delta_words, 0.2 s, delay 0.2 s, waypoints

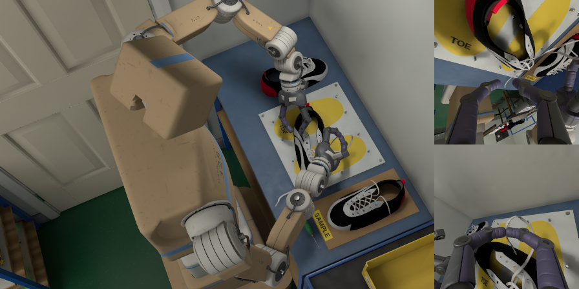R 200 1523 707, 48 38 79, 51 62 -60, 0, tips 0 -8 130, 0 5 132. L 62 1542 744, 6 82 -57, 84 -35 -41, 20, tips 0 19 146, 0 -18 147. Base. Camera 1660, -11 90 41, 99 12 0

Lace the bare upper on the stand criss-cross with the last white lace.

R left 4 down 9 near 7 tipaway 4 cw 6 tipleft 4t500503498i500495497 L down 1 tipaway 0 open 1t500500500i500500500 B501500500
